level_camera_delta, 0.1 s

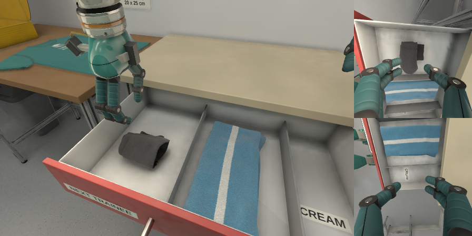R 241 92 196, -1 100 0, 35 0 94, 51, tips 0 -34 146, 12 34 147, -12 33 147. L -96 209 287, 3 99 12, 34 -12 93, 46, tips 0 32 145, 12 -31 147, -12 -30 146. Base. Head 20 40. Camera 1038, 0 64 77, 100 0 0

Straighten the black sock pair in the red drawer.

R500500500500500500501t500500500i500500500m500500501 L505543489504500497501t500500500i500500500m500500500 B500500500
